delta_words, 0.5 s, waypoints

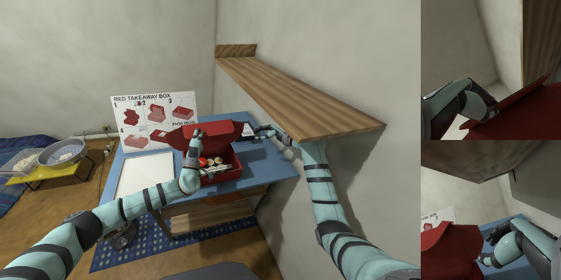R 214 403 481, -90 42 12, 13 0 99, 26, tips 13 20 105, 18 58 106, 4 58 105. L -28 367 435, 19 10 98, 3 99 -11, 0, tips 11 -34 104, 17 -44 106, 2 -49 107. Base. Head -11 36. Camera 1387, 1 68 74, 100 -2 0

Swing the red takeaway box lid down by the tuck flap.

R right 0 close 1i500501500 L right 1 up 17 near 3 tipnear 10 tipright 2 close 1t503478490i499518492m502514494 B500501500
